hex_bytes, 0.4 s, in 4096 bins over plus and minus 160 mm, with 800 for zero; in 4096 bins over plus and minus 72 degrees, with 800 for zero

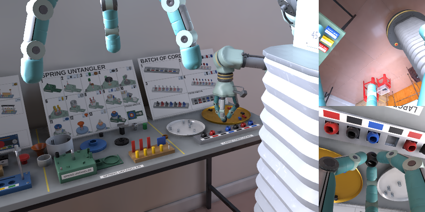R 239 481 1162, 0 100 1, -99 0 -13, 18, tips 0 -17 146, 15 9 146, -14 8 147. L -50 57 316, 0 100 0, -15 0 99, 142, tips 0 82 147, 71 -41 147, -71 -41 147. Base. Camera 553, -2 34 94, 100 5 0

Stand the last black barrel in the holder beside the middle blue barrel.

8E38CB8387FB80774CFAA800800800800800800800800800800800800800800800000800800800800800800800800800800800800
